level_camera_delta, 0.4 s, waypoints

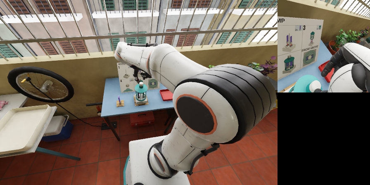R 19 469 547, -1 100 2, 78 0 62, 20, tips 22 38 176, 22 97 177, 9 61 104, -14 57 93, -30 55 84. Base. Head -9 49. Camera 1615, 0 75 66, 100 0 0

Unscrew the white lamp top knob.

R500519501498602500507t499495501i499504501m500500501r500500501l500500501 B500500500 E500500
